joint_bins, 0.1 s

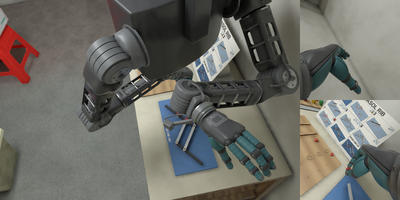R joints -16 25 -93 118 -19 -57 3, -78 102 93, 0 0 -100, 2 100 0, 2, tips 15 35 125, 16 59 126, 7 44 68, -10 42 60. L joints 53 -6 -80 111 -43 -104 65, 446 -154 505, 84 0 -55, -55 0 -84, 96, tips 15 12 123, 21 -106 124, 4 -106 125, -13 -107 122. Torso joints 536. Base. Camera 507 -376 1048, -52 25 -82, 56 82 -11

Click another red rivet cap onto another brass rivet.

130 132 136 133 131 129 132 1 128 128 128 128 128 128 128 128 128 128 128 128 128 128 128 128 128 128 128 255 128 128 128 128 128 128 128 128 128 128 128 128 128 128 128 128
